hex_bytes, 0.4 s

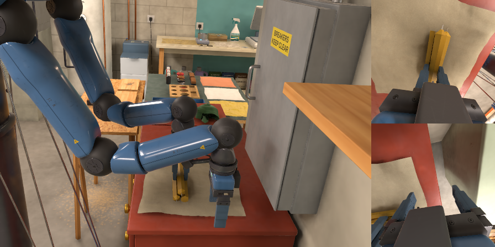R 118 555 718, 0 100 0, 5 0 -100, 94. L 19 570 901, 0 100 0, -100 0 -5, 24. Base. Camera 1530, 2 40 92, 100 -6 0

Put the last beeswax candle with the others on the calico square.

8008017F58008008000008017FE7F580080080096E800800800
